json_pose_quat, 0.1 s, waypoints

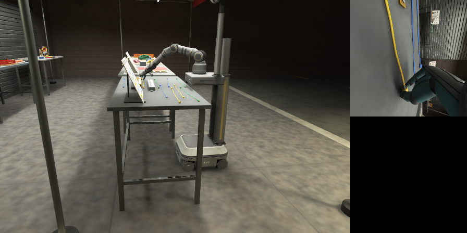R 583 -408 831, 0 -64 -77, 100 0 0, 3, tips 13 29 104, 13 51 105, 5 37 57. Base. Camera 651 2096 1203, -16 -94 -31, -99 17 2
{"arm": {"position": [0.583, -0.408, 0.831], "rotation": [0.239, 0.664, 0.667, -0.239], "gripper": 0.003, "thumb": [0.013, 0.029, 0.104], "index": [0.013, 0.051, 0.105], "middle": [0.005, 0.037, 0.057]}, "base": [0.000, 0.000, 0.000]}

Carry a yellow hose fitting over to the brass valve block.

{"arm": {"position": [0.583, -0.408, 0.837], "rotation": [0.240, 0.665, 0.665, -0.240], "gripper": 0.000, "thumb": [0.013, 0.035, 0.102], "index": [0.014, 0.044, 0.103], "middle": [0.005, 0.037, 0.054]}, "base": [0.001, 0.000, 0.000]}
